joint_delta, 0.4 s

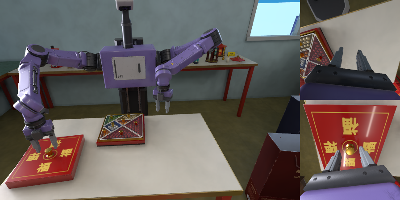R joints 123 47 36 84 -41 -78 27, 559 -362 85, 0 0 -100, -26 96 0, 57. L joints 139 51 41 137 -53 -76 65, 350 179 112, 0 0 -100, 45 90 0, 43. Torso joints 684. Base. Camera 1137 66 606, -88 5 -48, 7 100 -3

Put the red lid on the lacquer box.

R469492495493483539487500 B500500500
